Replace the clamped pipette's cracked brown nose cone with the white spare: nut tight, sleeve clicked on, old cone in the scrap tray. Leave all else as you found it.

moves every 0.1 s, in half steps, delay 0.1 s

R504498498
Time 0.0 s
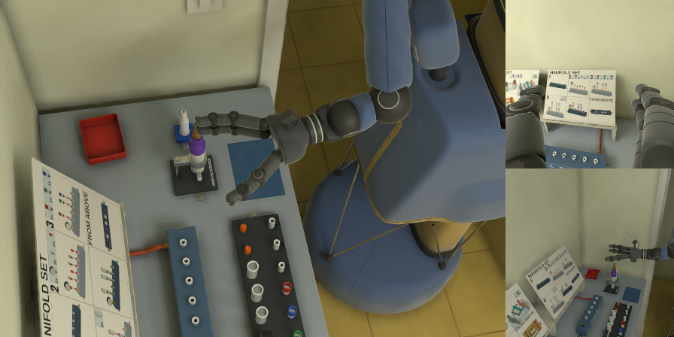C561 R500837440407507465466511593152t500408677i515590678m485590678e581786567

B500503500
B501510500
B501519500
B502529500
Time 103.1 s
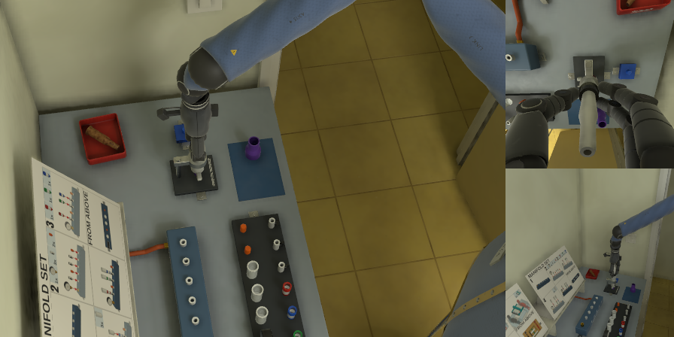C561 R487905489500600500489500599029t500470676i515523678m485521678e580758508

R500498496500524500500i500496500m500501500e500546532
R500498496500542500500i500496500e505568550
R501498497500568500500i500501500m500498500e506576552
R503498497502588499500t500511497i500493497m500490497
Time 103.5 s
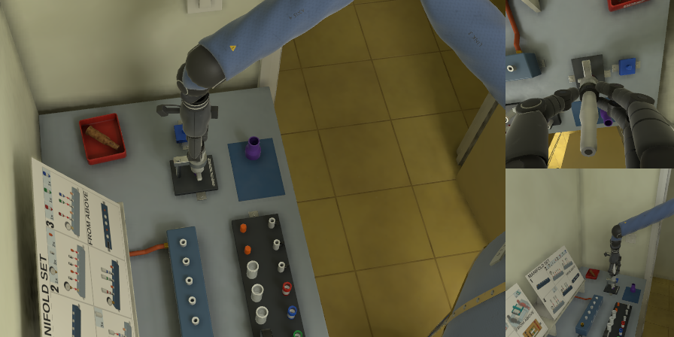C561 R487905488500600500507500600028t500470676i515519678m485522678e582766515

R502498495502598499500t500523492i500485494m500481493
R500496496500600500500t500529488i500478491m500477490
R500496496500600500500m500477490
R502496495500600500500t500527488i500478491m500475490e496534512
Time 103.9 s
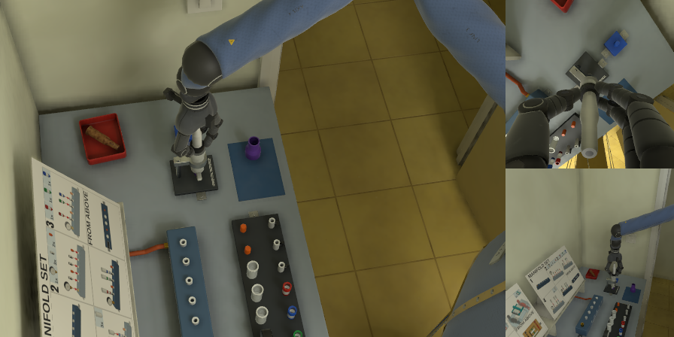C561 R487906489500600500569500572021t500475676i515517677m485520678e583777522

R500496496500596500500e495520504
R500496494500590500500
R500496494501590502500
R500496494501596502500e498532510
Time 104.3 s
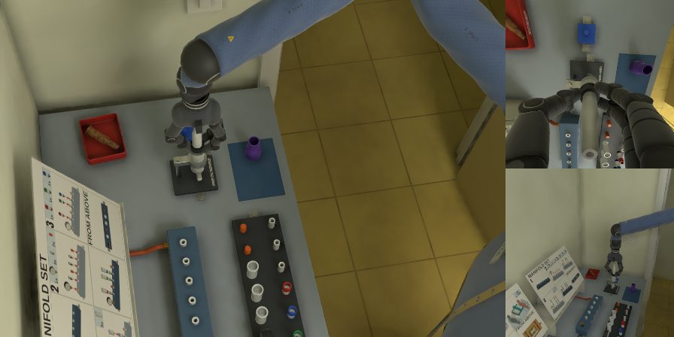C561 R488906489500600500599500510021t500475675i515517677m485520678e584782524

R498496494500598500500
R498496494500600500500
R498496494500600500500
R498496494501600502500e496530506
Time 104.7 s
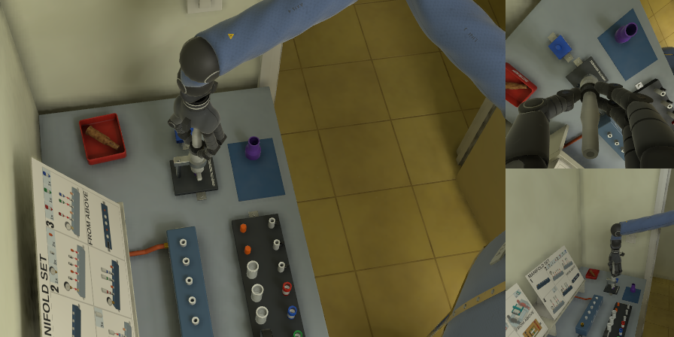C561 R488906489500600500581500442021t500475675i515517677m485520678e584788527

R496496495501598502500e496516502
R496496495501590502500e493480488
R497496497501578502500e492462482
R497496497501566502500e492462482
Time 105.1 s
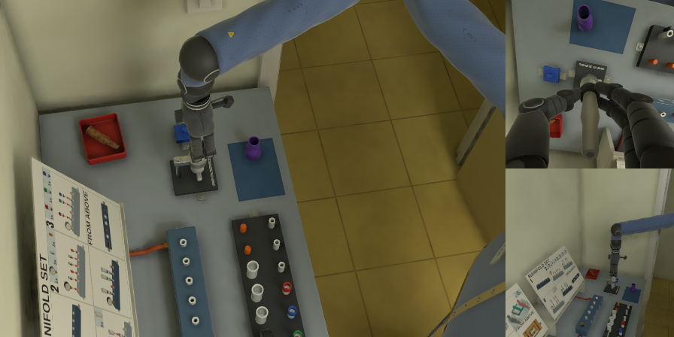C561 R488906489500600500523500403021t500475675i515517677m485520678e584790527

R495496498500558500500e495482489
R495496498500554500500
R496496500501552502500
R496496500501552502500e498506501
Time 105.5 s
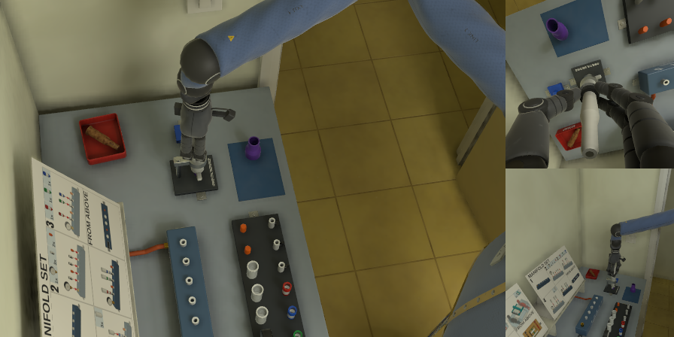C561 R488906488501600500478500402021t500475675i515517677m485520678e584785526

R496496500503554501500
R496496500503552501500e495506498
R496496500500544500500e496498495
R496496502500524500500
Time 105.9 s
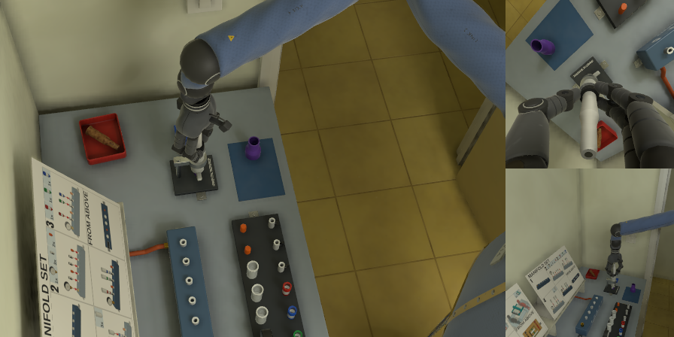C561 R488906488500600500443500418021t500475675i515517677m485520678e584786526

hold
hold
R498496501501516502500
R498496501501530502500
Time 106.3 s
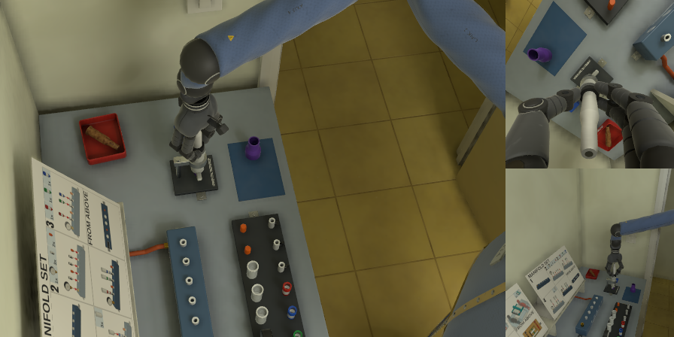C561 R488906488501600500434500425021t500475675i515517677m485520678e584785526

R498496501502534499500e495506498
R498496501502530499500e492492490
R498496501502518499500
R498496501
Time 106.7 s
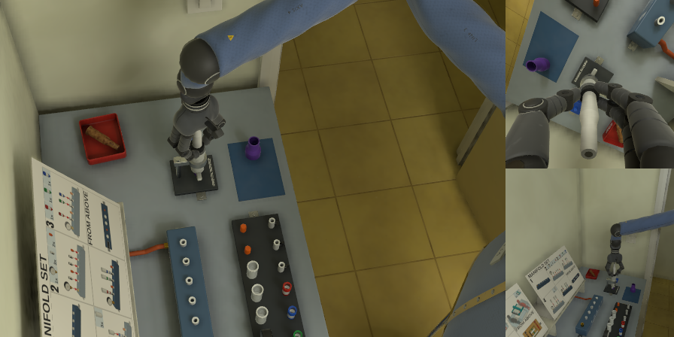C561 R488906488500600500420500440021t500475675i515516677m485520678e584786526

R498496501501502502500
hold
hold
R498496501502516499500
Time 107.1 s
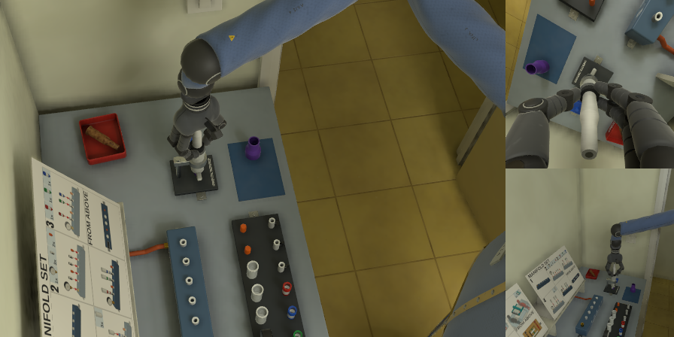C561 R488906488500600500418500443021t500475675i515516677m485520678e584785526

R498496501502530499500
R498496501500534500500e498508501
R499496503500532500500e495494493
R499496503500520500500
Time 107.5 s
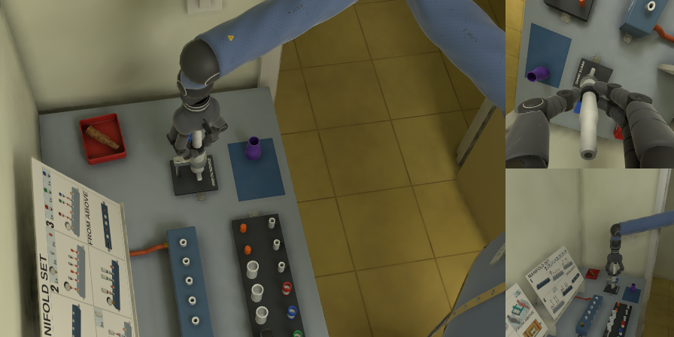C561 R488906488500600500410500456021t500474675i515515677m485520678e584786526

R497496503
Ri500483492m500474489
hold
Rt500521492i500487494m500480492
Rt500507498i500496498m500493498
R498494505503502501500t500499500i500501500m500501500
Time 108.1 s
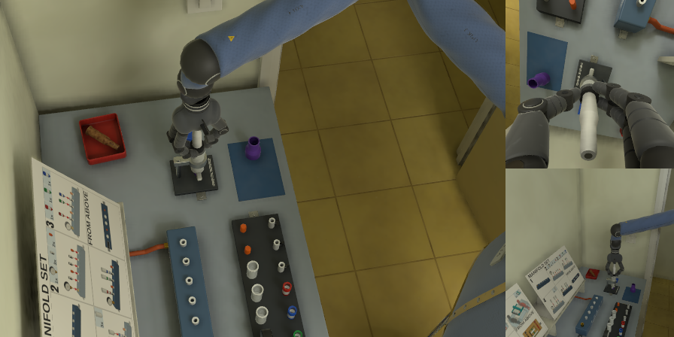C561 R488906488500600499407500464021t500474676i515514677m485521678e584785526

Rt500498500i500502500m500502500
Rt500498500i500502500m500503500
Rt500497500i500503500m500504500
R501492502500496500500t500487500i500519500m500514500
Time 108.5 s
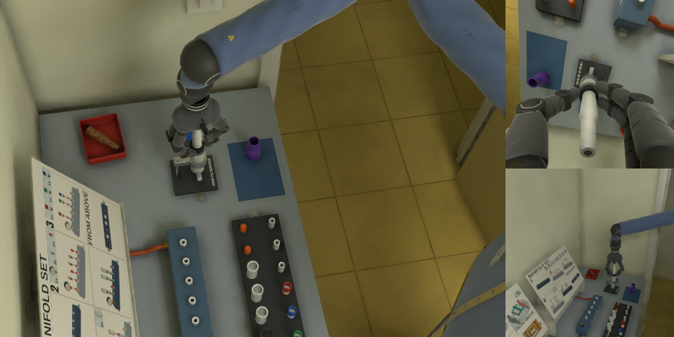C561 R487905488500600500406500465028t500470676i515518677m485523678e584785526

R502472499500478500500i500522500
R501448497500458500500t500494500i500517500
R500420496500434500500t500501500i500505500e508438482
R502404495502418499500i500499500e511422474
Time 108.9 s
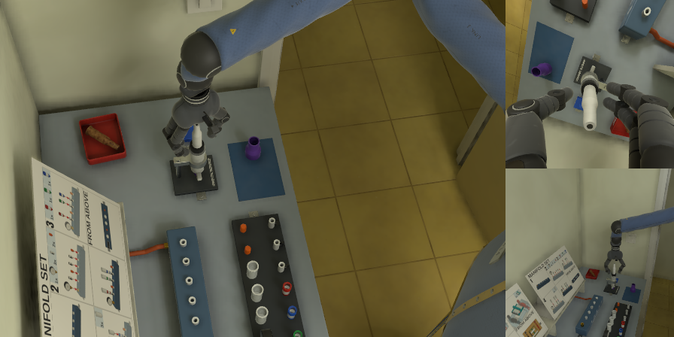C561 R487899489500600500416500446055t500460676i515539678m485536679e585781525

R507398497503408501500e518418475
R517410499504402500500e527424482
R533438506509398505500e541436500
R551472509512396508500e558450519
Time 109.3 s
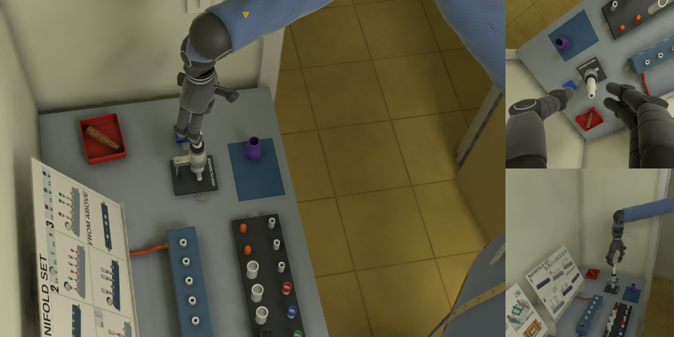C561 R490879489498600502471501404053t500461676i515537678m485537679e590763521

R571502514517396510500e569462532
R579518513524396512500e576470538
R583526513528396510500e575476536
R583528513532396509500e573482535
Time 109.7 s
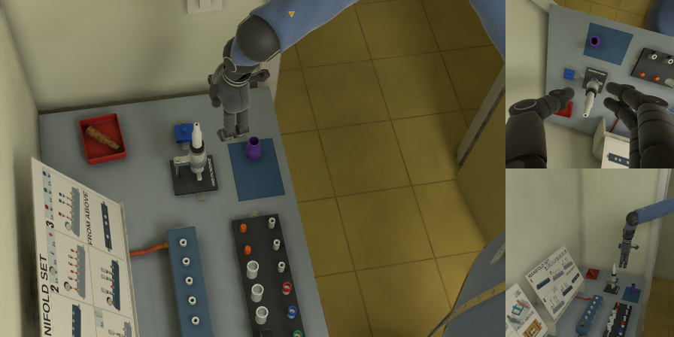C561 R504880492485598510545516412053t500462676i515537678m485537679e605753527

R583530511537398506500e567486531
R583534511541400505500e560502536
R579540508546402501500e555558564
R576546505549406499500e547584572
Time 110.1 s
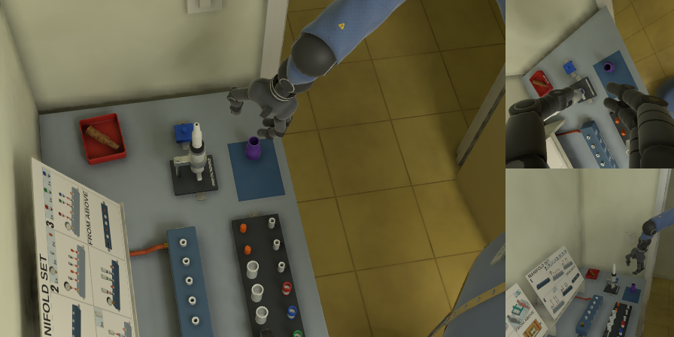C561 R521887495468593520590536474053t500462676i515537678m485537678e619749533

R569556504556410499500e524566547
R562562498563412500500e498546522
R554570489567418500500e464550508
R541578485567428500500e438566502
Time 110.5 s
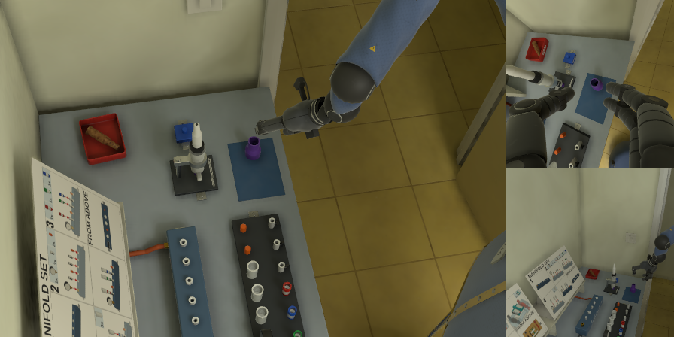C561 R535900496451582531581530550053t500462676i515537678m485537678e624762543

R520586492560442499500e426582498
R498588501549458499500
R484566509530476500500e482598525
R479542511512490502500e530594546
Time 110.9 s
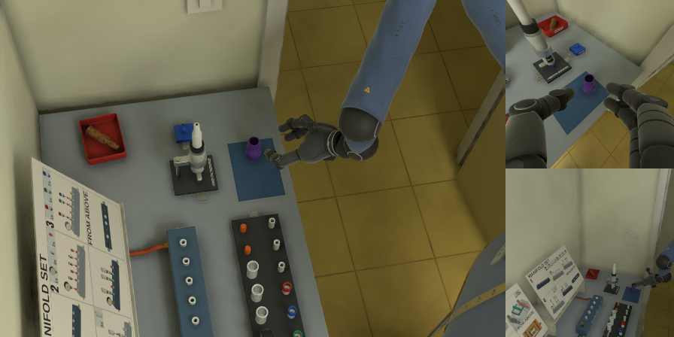C561 R538917496438568539555502584053t500462676i515537678m485537678e609777542

R488518507503498501500e544572544
R496504500e534544529
Re525524518
R498498494
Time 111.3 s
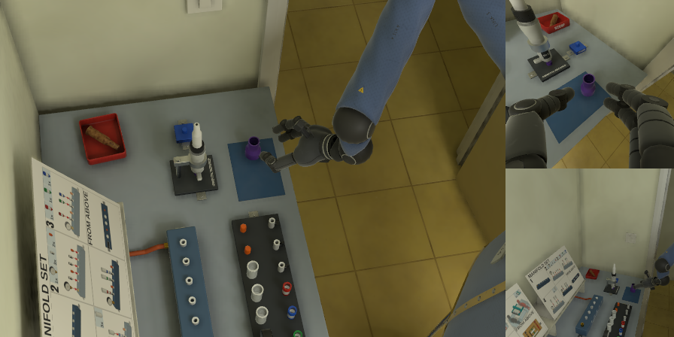C561 R535921498437567540553500585053t500462676i515537678m485537678e613791548

hold
hold
R483512507t500503500i500496500m500495499e538552530
R467528514t500504500m500494499e564594545
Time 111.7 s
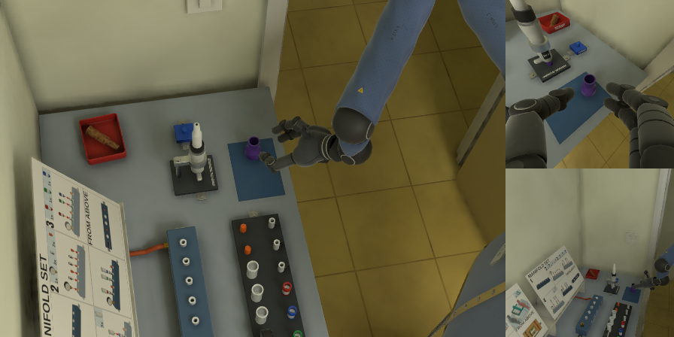C561 R534921498437566540553500585053t500462676i515537678m485537678e613792548

R465534519t500504501i500496501m500495500e561598542
R467528516t500504500i500496500m500496500e556584531
R474522511t500505500i500495500m500496500e551570524
R479518507t500505500i500495500m500495500
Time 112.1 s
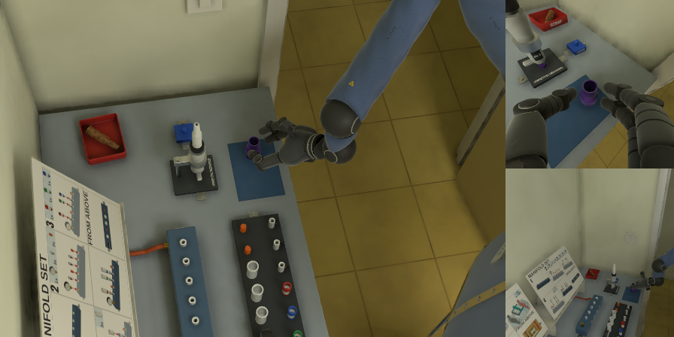C561 R527929503437567540553499584042t500467677i515532678m485530678e622809555

R486512503t500505500i500495500m500495500
R489506500t500505500i500495500m500495500
Rt500505500i500495500m500495500
R499498498t500505500i500495500m500495500
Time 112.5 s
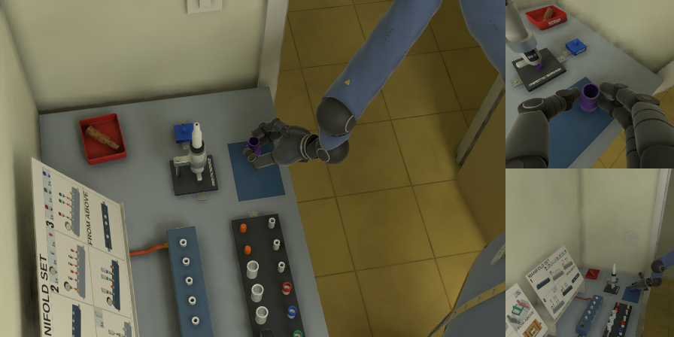C561 R524931504437566540553499585029t500473677i515526678m485525678e624815556

Rt500505500i500495500m500501500
Rt500499500i500495500
R500494496t500501500i500499500m500499500
R500474496t500512496i500492497m500489497
